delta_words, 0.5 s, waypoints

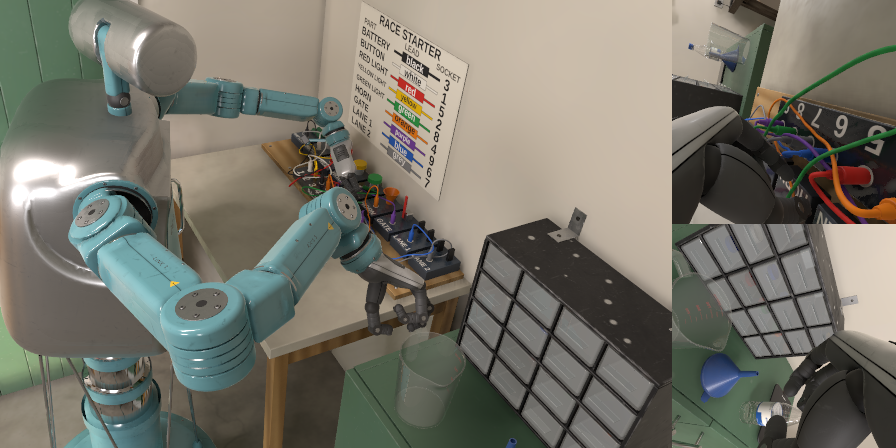R 164 698 707, 14 87 -48, 96 0 29, 12, tips 17 28 107, 17 66 108, 7 43 74. L 134 919 1459, 43 90 8, -17 0 99, 10, tips 15 -29 124, 15 -65 125, 6 -43 74. Base. Camera 994, 5 58 82, 100 -9 0

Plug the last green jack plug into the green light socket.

R right 0 open 1t500500500i500501500m500500500 L right 0 tipaway 0 close 1t500500500i500499499m501500499 B500500500
